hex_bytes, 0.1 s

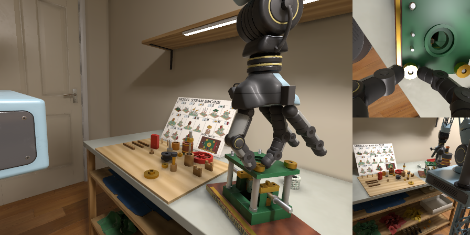R 181 132 345, 8 100 3, 96 -8 26, 18, tips 0 -22 173, 30 126 155, 0 19 177, -30 126 156. Camera 1096, 1 15 99, 100 -5 0

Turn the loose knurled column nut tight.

8008008008057C7A29FFF800800800800800800800800800800800800
